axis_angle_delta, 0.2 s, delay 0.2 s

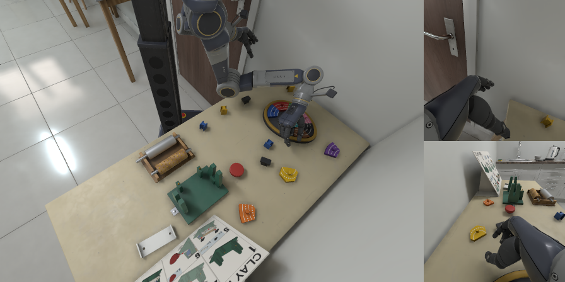R 429 -402 884, 29 -52 -80, -88 -48 0, 22, tips 15 21 125, 15 73 126, 6 44 74, -10 40 66, -21 39 59. L 309 61 948, 70 -19 -69, -26 -96 0, 96, tips 15 12 123, 21 -106 124, 4 -106 125, -13 -107 122, -28 -104 102. Base. Camera 82 -778 1522, 5 50 -87, 100 0 5

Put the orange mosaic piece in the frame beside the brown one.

right position: -6.7 -7.7 0.0; rotation: -0.48 -0.18 -0.86 8.0; gripper: 2.2; thumb: 0.0 0.0 0.0; index: 0.0 0.0 0.0; middle: 0.0 -0.1 0.0; ring: 0.0 0.0 0.0; little: 0.0 0.0 0.1
left position: 0.0 0.0 0.0; thumb: 0.0 0.0 0.0; index: 0.0 0.0 0.0; middle: 0.0 0.0 0.0
base: 0.0 0.0 0.0
